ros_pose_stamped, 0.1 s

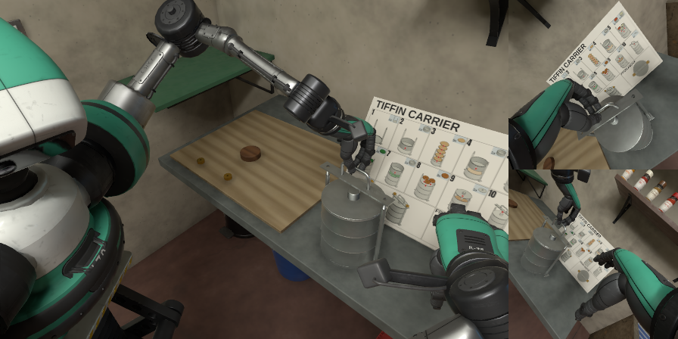R 651 38 278, 8 38 -92, 20 90 39, 96, tips 15 -12 123, 21 106 124, 4 106 125, -13 107 122, -28 104 102. L 553 291 252, 4 5 -100, -75 -66 -6, 3, tips 15 -37 125, 24 -56 125, 6 -54 125, -10 -43 56, -22 -41 51. Base. Camera 483 -313 706, -19 78 -60, 98 16 -10
right_pose: {position: {x: 0.6511, y: 0.0379, z: 0.2777}, orientation: {x: 0.105, y: 0.975, z: 0.196, w: 0.021}}
right_gripper: {position: 0.0960}
right_thumb: {thumb_x: 0.0150, thumb_y: -0.0121, thumb_z: 0.1230}
right_index: {index_x: 0.0211, index_y: 0.1057, index_z: 0.1242}
right_middle: {middle_x: 0.0040, middle_y: 0.1063, middle_z: 0.1253}
right_ring: {ring_x: -0.0125, ring_y: 0.1067, ring_z: 0.1216}
right_little: {little_x: -0.0281, little_y: 0.1044, little_z: 0.1022}
left_pose: {position: {x: 0.5531, y: 0.2914, z: 0.2524}, orientation: {x: -0.910, y: 0.413, z: -0.008, w: 0.031}}
left_gripper: {position: 0.0029}
left_thumb: {thumb_x: 0.0152, thumb_y: -0.0372, thumb_z: 0.1245}
left_index: {index_x: 0.0240, index_y: -0.0559, index_z: 0.1251}
left_middle: {middle_x: 0.0057, middle_y: -0.0544, middle_z: 0.1252}
left_ring: {ring_x: -0.0099, ring_y: -0.0430, ring_z: 0.0562}
left_little: {little_x: -0.0217, little_y: -0.0414, little_z: 0.0508}
base: {forward: 0.0000, left: 0.0000, turn_left: 0.000}

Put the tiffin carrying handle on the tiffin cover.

right_pose: {position: {x: 0.6510, y: 0.0377, z: 0.2777}, orientation: {x: 0.105, y: 0.975, z: 0.196, w: 0.021}}
right_thumb: {thumb_x: 0.0149, thumb_y: -0.0120, thumb_z: 0.1231}
right_index: {index_x: 0.0211, index_y: 0.1056, index_z: 0.1243}
right_ring: {ring_x: -0.0126, ring_y: 0.1067, ring_z: 0.1216}
left_pose: {position: {x: 0.5530, y: 0.2914, z: 0.2524}, orientation: {x: -0.912, y: 0.409, z: -0.004, w: 0.029}}
left_gripper: {position: 0.0000}
left_thumb: {thumb_x: 0.0161, thumb_y: -0.0484, thumb_z: 0.1204}
left_index: {index_x: 0.0230, index_y: -0.0518, index_z: 0.1237}
left_middle: {middle_x: 0.0054, middle_y: -0.0480, middle_z: 0.1223}
left_ring: {ring_x: -0.0101, ring_y: -0.0424, ring_z: 0.0559}
left_little: {little_x: -0.0213, little_y: -0.0414, little_z: 0.0507}
